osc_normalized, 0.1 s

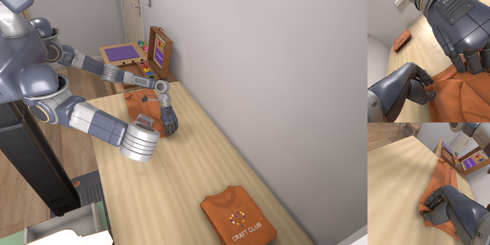R 355 -66 17, 1 5 -100, 13 99 5, 16, tips 14 31 125, 21 62 126, 4 62 125, -13 59 122, -28 60 110. L 496 -85 17, 0 0 -100, 12 99 0, 19, tips 15 -25 125, 21 -59 126, 4 -60 125, -13 -59 122, -28 -60 109. Base. Camera 198 -840 828, 35 65 -68, 90 -44 4

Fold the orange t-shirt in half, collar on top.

[0.000, 0.000, 0.000, -0.003, 0.002, 0.000, 0.88, 0.003, 0.011, 0.000, 0.000, -0.011, 0.001, 0.000, -0.007, 0.000, 0.000, -0.010, 0.000, -0.001, -0.011, 0.000, 0.001, 0.004, -0.002, 0.000, 0.000, 0.000, 0.85, 0.000, 0.000, 0.000, 0.000, 0.013, 0.001, 0.000, 0.009, 0.000, 0.000, 0.010, 0.000, 0.003, 0.010, 0.000, 0.000, 0.000, 0.000]
